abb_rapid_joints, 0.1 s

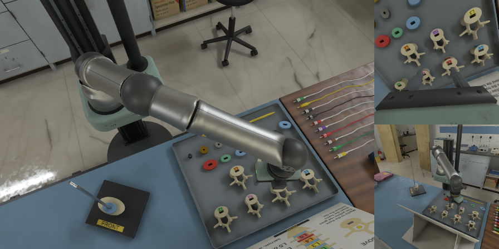R joints -18 56 36 62 -30 71 -108, 579 382 92, -3 0 -100, 36 93 -1, 70. Torso joints 472. Base. Camera 732 114 904, -47 12 -87, 37 92 -7
MoveAbsJ [-17.6,56.4,36.1,62.4,-30.3,71.1,-108.3], vmax, fine, tool0;
g_MoveTo 69.9;
Set_torso [472.4];
Set_base [0.0,0.0,0.0];

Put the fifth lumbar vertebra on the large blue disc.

MoveAbsJ [-21.7,62.4,38.3,51.0,-34.4,76.0,-125.8], vmax, fine, tool0;
Set_base [0.0,-0.1,0.0];
